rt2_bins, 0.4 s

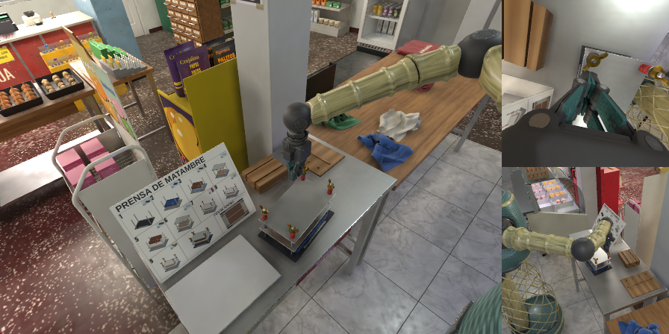R 721 -217 1039, -1 0 -100, -100 -5 1, 0. Base. Camera 275 301 1722, 59 -43 -69, -65 -76 -8

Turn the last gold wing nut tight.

0 143 75 127 128 128 128 254 128 128 128
